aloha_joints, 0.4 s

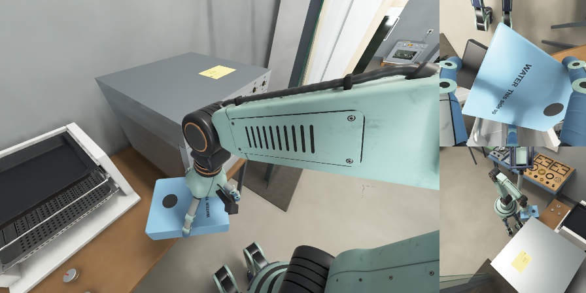R joints -18 -24 130 2 59 -48, 244 98 269, 6 11 -99, 42 90 12, 142, tips 0 -93 140, 80 45 140, -82 46 139. Torso joints 158. Base. Head -32 44. Camera 51 167 672, 61 -38 -70, -53 -85 0
[-0.322, -0.423, 2.262, 0.027, 1.030, -0.831, 1.00, 0.000, -0.093, 0.140, 0.080, 0.045, 0.140, -0.082, 0.046, 0.139, 0.158, 0.000, 0.000, 0.000, -0.556, 0.770]

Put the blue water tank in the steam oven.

[-0.071, -0.631, 2.207, 0.069, 1.283, -0.807, 1.00, 0.000, -0.061, 0.149, 0.039, 0.023, 0.150, -0.038, 0.023, 0.150, 0.158, 0.000, 0.000, 0.000, -0.556, 0.770]
